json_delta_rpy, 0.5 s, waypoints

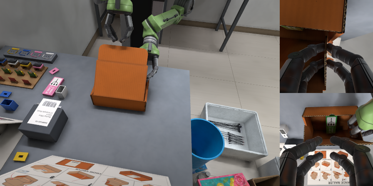R 415 -20 239, 49 1 -87, -2 100 0, 14, tips 19 -15 146, 18 15 146, -18 15 147, -18 -15 146. L 487 106 113, 91 3 -42, -7 99 -7, 0, tips 18 5 147, 18 -7 146, -18 -7 146, -18 6 146. Base. Camera 982 140 634, -61 -7 -79, -15 99 3

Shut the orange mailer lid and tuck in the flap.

{"right": {"position": {"x": 10.9, "y": 7.8, "z": -22.0}, "rotation": {"roll": 0.3, "pitch": 4.8, "yaw": 0.0}, "thumb": {"thumb_x": 0.0, "thumb_y": 0.2, "thumb_z": 0.0}, "index": {"index_x": 0.0, "index_y": -0.2, "index_z": 0.0}, "middle": {"middle_x": 0.0, "middle_y": 0.7, "middle_z": -0.1}, "ring": {"ring_x": 0.0, "ring_y": 0.3, "ring_z": -0.1}}, "left": {"position": {"x": 0.1, "y": -0.2, "z": -1.7}, "rotation": {"roll": -0.2, "pitch": 0.2, "yaw": 0.0}, "thumb": {"thumb_x": 0.1, "thumb_y": -22.0, "thumb_z": -13.2}, "index": {"index_x": 0.0, "index_y": 30.9, "index_z": -20.4}, "middle": {"middle_x": 0.0, "middle_y": 31.6, "middle_z": -19.5}, "ring": {"ring_x": 0.0, "ring_y": -27.0, "ring_z": -16.1}}, "base": {"forward": 0.1, "left": 0.3, "turn_left": 0.0}}
